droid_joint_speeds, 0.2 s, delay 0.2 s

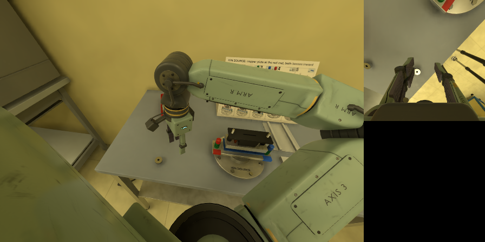R joints 33 112 -59 134 -53 95 -41, 427 193 970, 0 0 -100, -50 -87 0, 48. Torso joints 597. Base. Head 33 45. Camera 224 45 1329, 59 39 -71, 55 -84 0

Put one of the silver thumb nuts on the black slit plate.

[-0.50, -0.05, -0.35, 0.07, -0.28, -0.20, 0.05, 0.60, -0.007, 0.000, 0.000, 0.00, 0.00, 0.00]
